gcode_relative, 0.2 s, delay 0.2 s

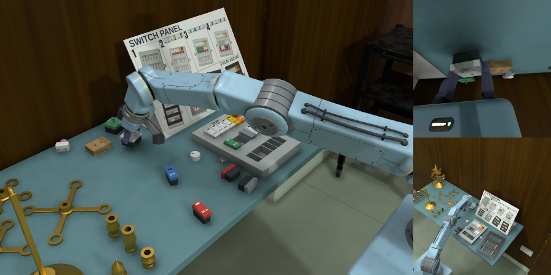R 822 255 861, 38 14 -92, -32 95 1, 43. Camera 52 750 1475, 57 -60 -57, -73 -69 0

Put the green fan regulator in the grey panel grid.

G91 G1 X-33.5 Y27.2 Z2.1 A-0.5 B0.0 C-5.8 S32.6
